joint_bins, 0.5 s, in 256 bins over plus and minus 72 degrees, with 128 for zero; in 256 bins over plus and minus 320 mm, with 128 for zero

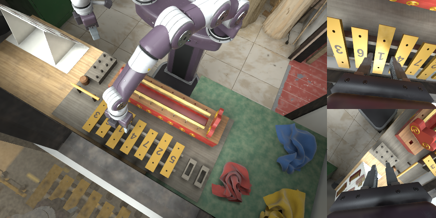R joints 16 -2 29 116 0 37 18, 339 -268 1016, 0 0 -100, 57 83 0, 26. L joints -19 60 9 60 -4 43 22, 596 19 890, 14 0 -99, 0 100 0, 50. Torso joints 730. Base. Camera 716 249 1675, -33 -14 -93, -50 87 5

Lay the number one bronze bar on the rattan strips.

128 128 128 128 128 128 128 70 128 131 128 125 128 127 128 135 128 128 128 128
